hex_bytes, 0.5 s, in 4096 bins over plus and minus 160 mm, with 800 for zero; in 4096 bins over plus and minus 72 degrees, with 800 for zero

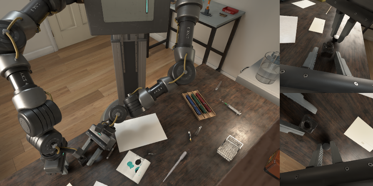R -280 687 292, 0 100 0, 12 0 -99, 21. L -210 692 332, -57 47 -67, -76 0 65, 44. Base. Camera 707, 0 71 71, 100 0 0

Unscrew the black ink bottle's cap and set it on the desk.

8087FA819800800800FFF8427E840A7DE7827FC9A9800800800
